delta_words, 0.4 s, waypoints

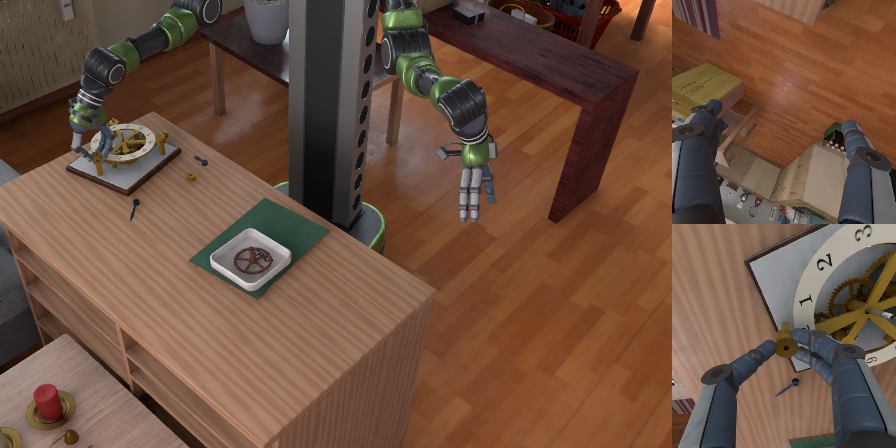R -562 1184 1557, 0 100 1, 70 0 72, 16, tips 0 -16 145, 12 16 147, -12 18 147. L 348 1016 1205, 15 88 -45, 49 33 81, 126, tips 0 75 145, 12 -74 147, -12 -74 147. Base. Camera 2073, 3 67 74, 100 -4 0

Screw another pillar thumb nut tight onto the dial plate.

R down 2 tipaway 0 close 15t500509497i500494498m500492497 L left 1 tipaway 0 B500501500
